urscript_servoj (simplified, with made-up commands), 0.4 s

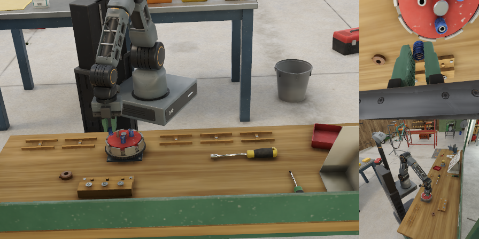R joints 80 15 119 0 45 -17, 130 -380 932, 0 -1 -100, 89 46 0, 17. Torso joints 474. Base. Camera 1025 -1490 1740, -43 76 -49, 88 47 -4
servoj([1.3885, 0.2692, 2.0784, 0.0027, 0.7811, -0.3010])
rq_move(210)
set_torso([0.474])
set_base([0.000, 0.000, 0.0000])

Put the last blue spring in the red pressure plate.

servoj([1.3954, 0.1574, 2.2639, 0.0025, 0.7138, -0.3081])
rq_move(255)
set_base([0.000, 0.000, 0.0004])
